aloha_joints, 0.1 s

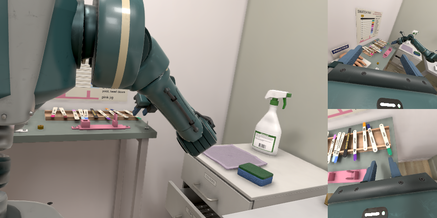R joints 14 45 2 95 -126 64 -11, 557 -415 57, 70 17 -69, 22 -97 -1, 34. L joints 18 21 5 136 -106 77 -13, 416 115 272, 53 -83 -18, -84 -54 4, 110. Torso joints 347. Camera -452 -138 318, 91 -34 -22, -32 -94 13
[0.320, 0.365, 0.091, 2.382, -1.858, 1.337, -0.227, 1.00, 0.247, 0.783, 0.034, 1.665, -2.191, 1.114, -0.187, 0.31, 0.347]

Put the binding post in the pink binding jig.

[0.320, 0.366, 0.091, 2.383, -1.858, 1.337, -0.226, 1.00, 0.222, 0.799, 0.057, 1.687, -2.175, 1.120, -0.184, 0.31, 0.347]
